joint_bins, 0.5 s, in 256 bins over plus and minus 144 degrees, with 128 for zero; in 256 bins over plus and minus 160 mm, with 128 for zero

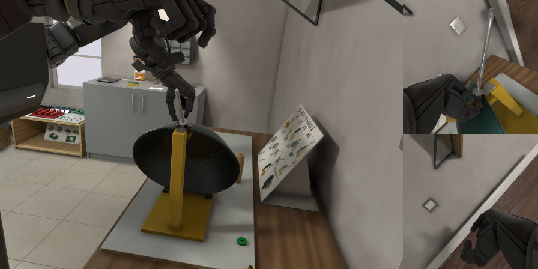R joints 73 60 -42 114 40 -69 45, 601 -282 508, 64 0 -77, 77 0 64, 10, tips 14 23 90, 14 56 92, 5 36 62, -9 34 55, -18 33 50. L joints 128 35 -125 119 73 -58 86, 509 100 318, 0 0 -100, -100 5 0, 4, tips 13 -27 105, 13 -49 106, 6 -36 57, -8 -34 51, -18 -34 46. Torso joints 787. Base. Camera 661 -631 538, -12 94 -33, 99 15 8

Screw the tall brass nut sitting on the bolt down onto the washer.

128 128 128 128 128 128 128 32 128 128 128 128 128 128 128 128 128 128 128 128 128 128 128 132 110 122 116 149 114 161 16 128 128 128 128 127 127 128 127 131 128 129 131 128 128 129 128 128 128 128
